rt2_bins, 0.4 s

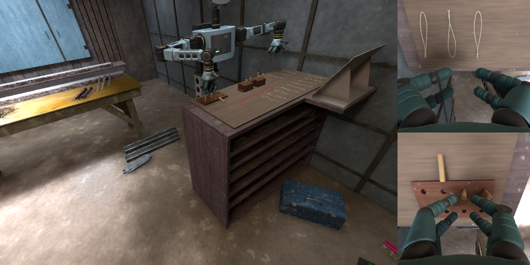R 401 -330 952, -1 0 -100, 0 -100 0, 22, tips 19 -19 131, 19 19 131, -19 19 131, -19 -19 131. L 343 357 1025, 0 0 -100, 0 -100 0, 34, tips 19 25 109, 19 -25 110, -19 -25 110, -19 25 110. Base. Camera 1301 -957 1403, -71 41 -57, 55 83 -8

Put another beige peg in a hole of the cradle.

0 128 128 124 128 127 129 211 128 130 128 128 126 128 128 126 128 128 130 128 128 128 128 128 128 128 177 128 128 128 128 128 128 128 128 128 128 128 128 128 128 128
